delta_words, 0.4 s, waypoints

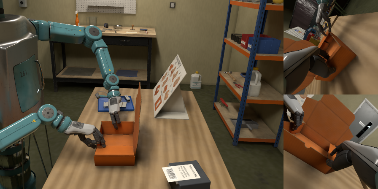R -170 587 874, 32 94 9, 95 -32 -5, 3, tips 18 47 120, 15 88 126, 6 43 75. L -92 611 1087, 26 96 -12, -8 15 99, 0, tips 16 -40 122, 22 -57 123, 7 -47 62. Base. Camera 657, 1 38 93, 100 -4 0

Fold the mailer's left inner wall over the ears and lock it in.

R right 1 down 2 tipaway 0 close 3t500501500i501497500m500500500 L left 3 down 1 tipnear 1t501486495i496510496m500502500 B500500500
